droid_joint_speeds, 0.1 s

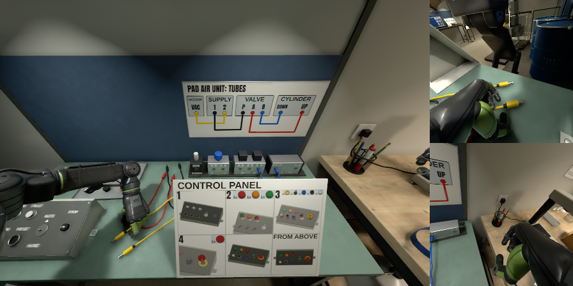R joints 144 103 -105 117 -107 97 -121, 357 -503 309, 20 21 -96, 71 -71 -1, 11, tips 17 28 106, 17 66 107, 6 44 74, -10 40 66, -21 39 60. L joints 85 49 -119 81 125 -90 -98, 331 319 1, -37 30 -88, 64 77 -1, 15, tips 17 -26 107, 17 -68 108, 6 -43 74, -10 -41 66, -22 -39 60. Torso joints 444. Base. Head 0 37. Camera 109 -1 577, 80 1 -60, 1 -100 0

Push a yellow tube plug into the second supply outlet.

[0.00, -0.01, -0.01, -0.01, 0.00, -0.01, 0.00, 0.88, 0.000, 0.000, 0.000, 0.000, 0.000, 0.000, 0.000, 0.000, 0.000, 0.000, 0.000, 0.000, 0.000, 0.000, 0.000, 0.01, -0.03, -0.01, 0.03, -0.05, -0.04, -0.05, 0.85, 0.000, 0.000, 0.000, 0.000, 0.000, 0.000, 0.000, 0.000, 0.000, 0.002, 0.010, -0.010, 0.000, 0.000, 0.000, 0.000, 0.000, 0.000, 0.00, 0.00, 0.00]
